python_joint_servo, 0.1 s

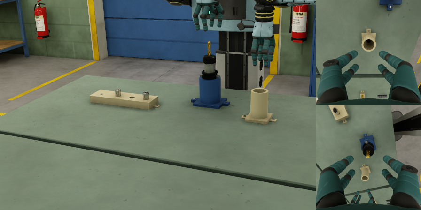R joints 112 12 -87 98 -68 94 102, 370 36 312, 0 1 -100, -96 27 0, 65, tips 19 -40 131, 19 40 131, -19 41 131, -19 -41 131. L joints 95 61 -87 106 -86 96 -134, 464 271 221, 0 0 -100, -100 -3 0, 47, tips 19 31 131, 19 -32 131, -19 -32 131, -19 31 131. Torso joints 705. Base. Camera 1915 668 619, -82 -46 -35, -47 88 -5
right.servo_j([1.958, 0.215, -1.517, 1.702, -1.179, 1.646, 1.786])
right.gripper.move(0.065)
right.move_thumb(0.019, -0.040, 0.131)
right.move_index(0.019, 0.040, 0.131)
right.move_middle(-0.019, 0.041, 0.131)
right.move_ring(-0.019, -0.041, 0.131)
left.servo_j([1.650, 1.067, -1.514, 1.844, -1.502, 1.681, -2.333])
left.gripper.move(0.047)
left.move_thumb(0.019, 0.031, 0.131)
left.move_index(0.019, -0.032, 0.131)
left.move_middle(-0.019, -0.032, 0.131)
left.move_ring(-0.019, 0.031, 0.131)
torso.move(0.705)
base.move(0.000, 0.000, 0.000)

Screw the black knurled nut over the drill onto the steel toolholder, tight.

finish()
